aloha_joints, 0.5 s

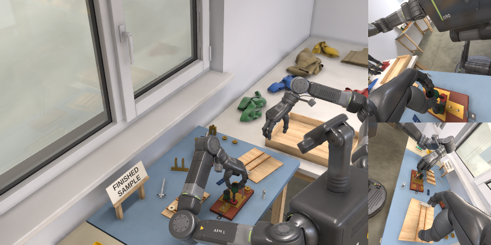R joints 125 66 -100 99 128 -75 -41, 448 -267 190, 0 0 -100, 26 96 0, 69, tips 15 5 125, 24 88 125, 6 89 125, -10 40 66, -22 39 59. L joints 80 24 -54 96 107 -97 -50, 409 33 110, 0 1 -100, 55 84 1, 20, tips 15 -29 124, 24 -64 125, 6 -65 125, -10 -43 56, -22 -41 51. Torso joints 217. Base. Camera -361 931 1167, 64 -54 -54, -67 -75 -4
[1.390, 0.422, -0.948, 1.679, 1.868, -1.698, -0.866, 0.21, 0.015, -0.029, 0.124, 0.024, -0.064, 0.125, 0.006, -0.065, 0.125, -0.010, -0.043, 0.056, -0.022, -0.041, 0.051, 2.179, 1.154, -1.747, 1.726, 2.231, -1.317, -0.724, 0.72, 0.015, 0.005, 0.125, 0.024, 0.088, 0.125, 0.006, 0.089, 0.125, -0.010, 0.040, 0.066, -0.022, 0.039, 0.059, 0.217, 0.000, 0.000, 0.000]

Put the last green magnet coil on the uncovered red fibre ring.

[1.378, 0.427, -0.947, 1.680, 1.866, -1.692, -0.874, 0.06, 0.016, -0.044, 0.120, 0.023, -0.058, 0.123, 0.006, -0.058, 0.122, -0.010, -0.042, 0.056, -0.021, -0.041, 0.051, 2.179, 1.154, -1.747, 1.726, 2.231, -1.317, -0.724, 0.72, 0.015, 0.005, 0.125, 0.023, 0.089, 0.125, 0.006, 0.088, 0.125, -0.010, 0.040, 0.066, -0.021, 0.039, 0.059, 0.217, 0.000, 0.000, 0.000]
